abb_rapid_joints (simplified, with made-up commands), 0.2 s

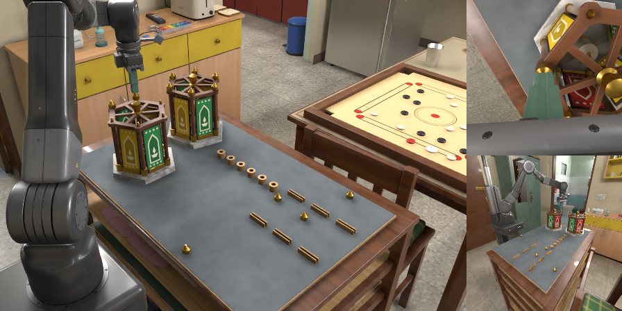R joints -49 44 62 0 74 68, 502 410 235, 0 0 -100, -32 -95 0, 0. Torso joints 505. Base. Camera -136 -717 830, 57 61 -55, 74 -68 0
MoveAbsJ [-49.0,44.4,61.7,-0.1,73.8,67.6], v10, fine, tool0;
g_MoveTo 0.0;
Set_torso [504.8];
Set_base [0.0,0.0,0.0];

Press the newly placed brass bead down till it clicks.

MoveAbsJ [-49.0,45.1,62.3,-0.1,72.5,67.6], v40, fine, tool0;
Set_base [-0.1,0.2,0.0];
